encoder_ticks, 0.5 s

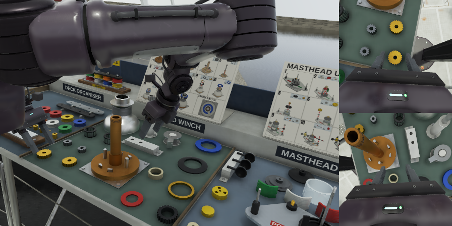R joints 103 52 -118 103 -50 17 -118, 497 -152 134, 5 42 -91, 99 -13 0, 57. L joints 86 75 -124 123 -32 2 -134, 343 168 41, 8 -55 -83, -99 -13 0, 57. Torso joints 806. Base. Camera -148 -561 501, 82 44 -37, 50 -86 8
3222,2634,710,3221,1484,2239,702,57,3029,2901,634,3452,1686,2071,523,57,806,0,0,2048

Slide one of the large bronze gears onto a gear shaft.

3223,2634,710,3222,1484,2239,702,57,2966,2878,655,3419,1718,2064,501,32,806,0,0,2048
